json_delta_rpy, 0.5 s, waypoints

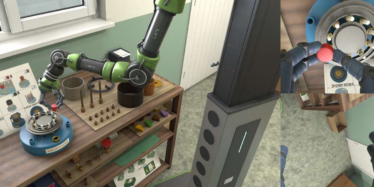R 212 -215 226, 55 3 -84, 84 5 55, 126, tips 0 -75 146, 12 74 147, -12 74 147. L 362 628 179, 0 0 -100, -8 100 0, 16, tips 0 16 144, 12 -17 146, -12 -18 146. Base. Camera -645 700 909, 73 -38 -57, -43 -90 3

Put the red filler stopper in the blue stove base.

{"right": {"position": {"x": -0.5, "y": -0.1, "z": 0.1}, "index": {"index_x": 0.0, "index_y": -0.1, "index_z": 0.0}, "middle": {"middle_x": 0.0, "middle_y": -0.1, "middle_z": 0.0}}, "left": {"position": {"x": -102.8, "y": 25.2, "z": -41.4}, "rotation": {"roll": 0.0, "pitch": 0.4, "yaw": -0.7}, "grip": 0.01, "thumb": {"thumb_x": 0.0, "thumb_y": -23.0, "thumb_z": -11.0}, "index": {"index_x": 0.0, "index_y": 20.1, "index_z": -8.4}, "middle": {"middle_x": 0.0, "middle_y": 23.0, "middle_z": -10.0}}, "base": {"forward": 0.2, "left": 0.1, "turn_left": 0.0}}
